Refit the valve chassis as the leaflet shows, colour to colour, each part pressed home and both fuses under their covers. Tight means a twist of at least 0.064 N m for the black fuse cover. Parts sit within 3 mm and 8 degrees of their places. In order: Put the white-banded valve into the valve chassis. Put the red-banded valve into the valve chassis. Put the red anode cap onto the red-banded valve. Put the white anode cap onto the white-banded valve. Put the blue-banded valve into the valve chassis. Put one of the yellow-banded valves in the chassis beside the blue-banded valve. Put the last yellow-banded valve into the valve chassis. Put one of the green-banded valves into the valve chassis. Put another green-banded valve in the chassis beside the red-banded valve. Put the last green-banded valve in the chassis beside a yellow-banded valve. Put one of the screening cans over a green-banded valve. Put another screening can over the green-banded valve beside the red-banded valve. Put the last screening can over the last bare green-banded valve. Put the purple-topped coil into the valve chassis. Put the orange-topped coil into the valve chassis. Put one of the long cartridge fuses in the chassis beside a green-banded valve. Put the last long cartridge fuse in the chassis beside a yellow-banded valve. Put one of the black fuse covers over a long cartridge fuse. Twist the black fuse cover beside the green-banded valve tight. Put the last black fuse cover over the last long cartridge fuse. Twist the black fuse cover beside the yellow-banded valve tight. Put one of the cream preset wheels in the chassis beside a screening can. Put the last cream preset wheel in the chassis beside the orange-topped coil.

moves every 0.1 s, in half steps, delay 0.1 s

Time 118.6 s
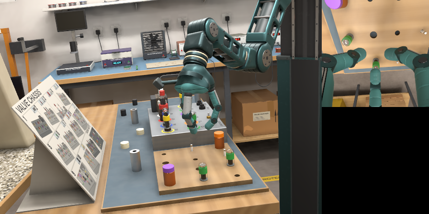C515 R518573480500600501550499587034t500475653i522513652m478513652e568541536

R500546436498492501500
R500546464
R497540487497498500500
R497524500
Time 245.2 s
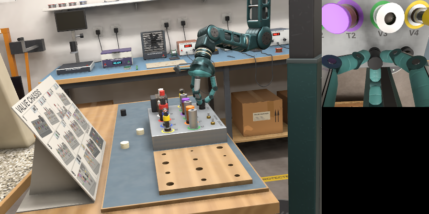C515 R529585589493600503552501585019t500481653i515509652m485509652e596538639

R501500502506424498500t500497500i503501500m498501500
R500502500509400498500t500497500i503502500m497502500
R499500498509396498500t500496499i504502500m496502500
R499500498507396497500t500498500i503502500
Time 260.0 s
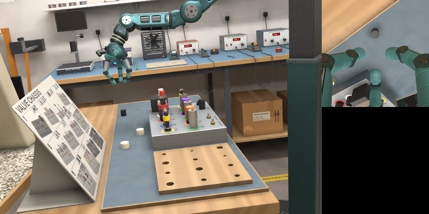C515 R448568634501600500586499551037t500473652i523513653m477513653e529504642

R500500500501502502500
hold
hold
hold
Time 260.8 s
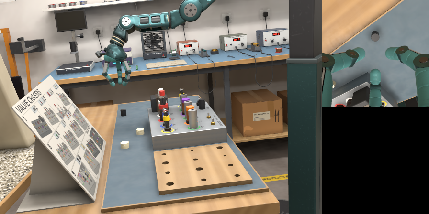C515 R447570635500600500587500550037t500473652i523513653m477513653e528504642

R500552500e497540500
R500548500e498538501
R500538500e500538500
R500536500e500538500
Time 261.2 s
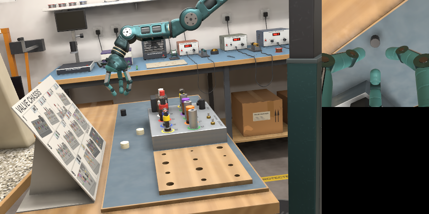C515 R448580635500600500587499550037t500473652i523513653m477513653e528513642

R500540500e500540500
R500542500e500542500
R500538500e500542500
R500530500e503542500
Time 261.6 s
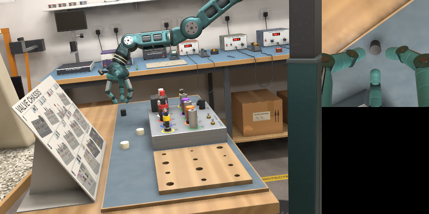C515 R447589635500600500587500550037t500473652i523513653m477513653e528522642

R500514500e503530500
hold
hold
hold
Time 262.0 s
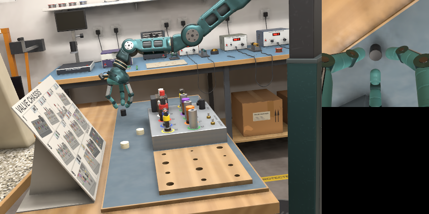C515 R447593634500600500587500550037t500473652i523513653m477513653e528528642

hold
R500516500
R502530499t500502500i497498500m503498500
R503530497t500505500i495497500m505497500
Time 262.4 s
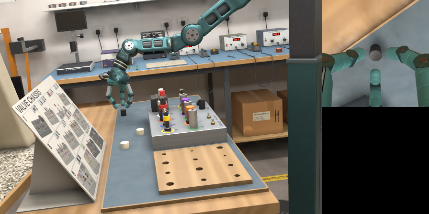C515 R447595635500600500587500550037t500473652i523513653m477513653e528528642

R502524499
R501514502t500505500i495497499m505497499
Rt500505500i495497499m505497499
Rt500505500i495497500m505497500
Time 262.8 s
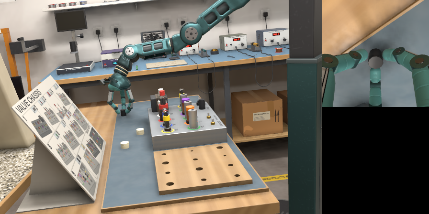C515 R448600634500600500587500550026t500478652i518511653m482510653e527526642

Rt500505500
Rt500502499i497498498m503498498
Rt500507496i490494494m510494494
Rt500511493i485491490m515491490
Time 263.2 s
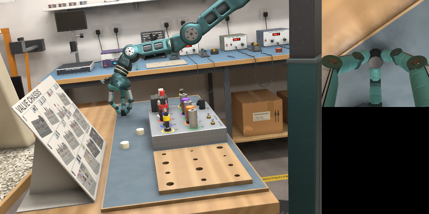C515 R448600634500600500587500550020t500482653i516509653m484509653e527527642

R500492500t500512494i485491491m515491491e500492500
R502478499e500478500
R502462499e500464500
R502450499e503460500
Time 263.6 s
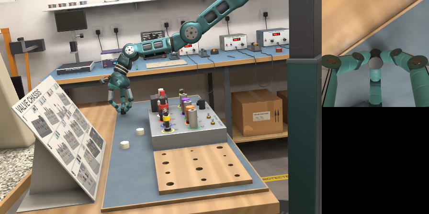C515 R448597634500600500587500550017t500483651i515509652m486508651e527525642

R500446500e503462500
R500454500e501462502
R501460502e500460500
R501460502e500458500
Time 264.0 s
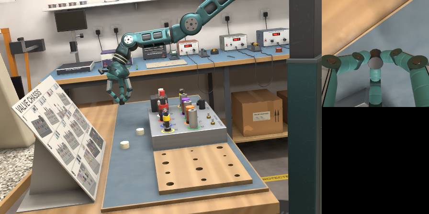C515 R448587634500600500587500550017t500483651i515509652m486508651e528516642

R500460500e498456501
R500460500e498456501
R500464500e497456500
R500478500e496462501
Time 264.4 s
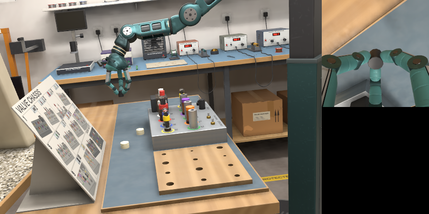C515 R448578634500600500587500550017t500483651i515509652m486508651e528507642

R500494500
hold
hold
hold
